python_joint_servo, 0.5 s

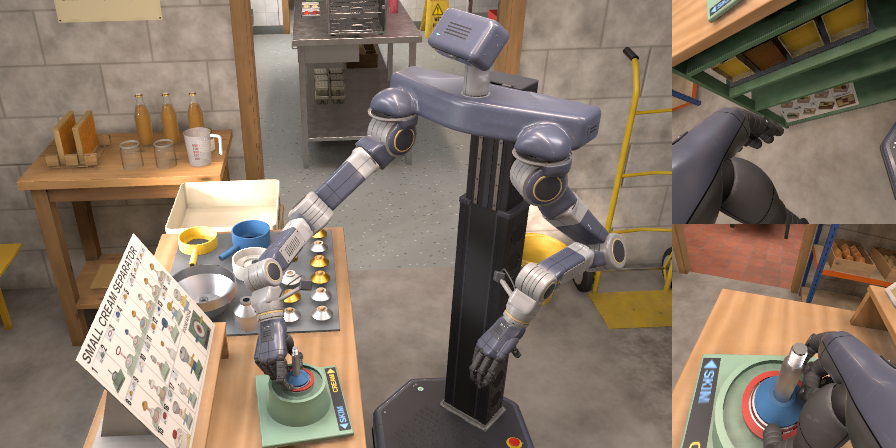R joints 14 57 -55 45 76 -54 -12, 643 -18 89, -20 38 -90, 87 50 2, 35, tips 16 13 113, 15 82 114, 6 44 72, -10 41 63, -21 39 56. L joints -40 -39 47 126 37 -75 -21, 264 256 38, -23 7 -97, -89 39 23, 96, tips 15 12 123, 21 -106 124, 4 -106 125, -13 -107 122, -28 -104 102. Torso joints 619. Base. Camera 1380 812 1093, -63 -60 -49, -68 73 -2
right.servo_j([0.247, 1.000, -0.963, 0.781, 1.322, -0.939, -0.204])
right.gripper.move(0.035)
right.move_thumb(0.016, 0.013, 0.113)
right.move_index(0.015, 0.082, 0.114)
right.move_middle(0.006, 0.044, 0.072)
right.move_ring(-0.010, 0.041, 0.063)
right.move_little(-0.021, 0.039, 0.056)
left.servo_j([-0.698, -0.676, 0.824, 2.197, 0.650, -1.307, -0.359])
left.gripper.move(0.096)
left.move_thumb(0.015, 0.012, 0.123)
left.move_index(0.021, -0.106, 0.124)
left.move_middle(0.004, -0.106, 0.125)
left.move_ring(-0.013, -0.107, 0.122)
left.move_little(-0.028, -0.104, 0.102)
torso.move(0.619)
base.move(0.000, 0.000, 0.000)

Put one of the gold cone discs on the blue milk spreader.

right.servo_j([0.298, 1.099, -0.970, 0.926, 1.306, -1.063, -0.041])
right.gripper.move(0.038)
right.move_thumb(0.015, 0.010, 0.113)
right.move_index(0.014, 0.083, 0.114)
right.move_middle(0.006, 0.044, 0.074)
right.move_ring(-0.010, 0.040, 0.066)
right.move_little(-0.021, 0.039, 0.059)
left.servo_j([-0.697, -0.677, 0.822, 2.197, 0.650, -1.305, -0.359])
